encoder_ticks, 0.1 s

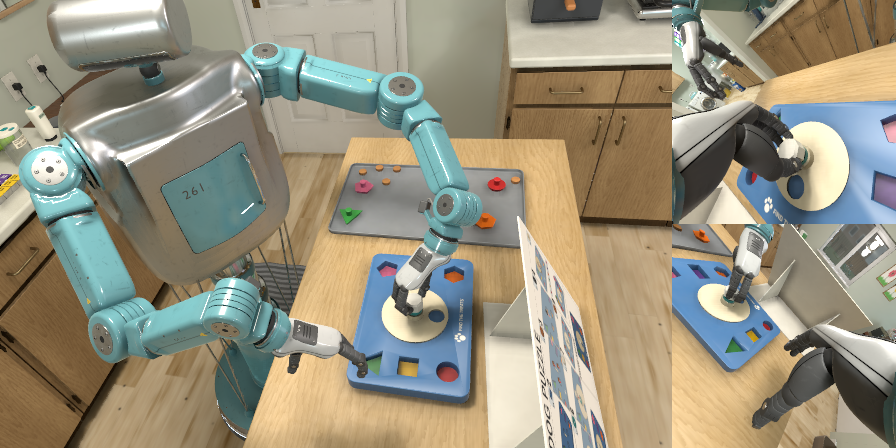R joints 47 13 -31 90 41 -84 -8, 542 -74 162, 0 0 -100, 70 71 0, 96, tips 15 -12 123, 21 106 124, 4 106 125. L joints 80 35 -97 65 124 -59 -78, 518 174 85, 0 0 -100, 5 100 0, 29, tips 16 -24 124, 24 -68 126, 5 -68 125. Torso joints 402. Base. Camera 931 -263 883, -60 41 -68, 66 74 -14
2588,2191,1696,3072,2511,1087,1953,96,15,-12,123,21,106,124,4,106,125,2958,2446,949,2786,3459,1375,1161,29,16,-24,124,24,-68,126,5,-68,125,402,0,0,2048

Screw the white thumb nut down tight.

2588,2191,1696,3072,2511,1087,1953,96,15,-12,123,21,106,124,4,106,125,2959,2446,949,2787,3457,1376,1163,20,16,-26,124,24,-67,125,5,-67,124,402,0,0,2048
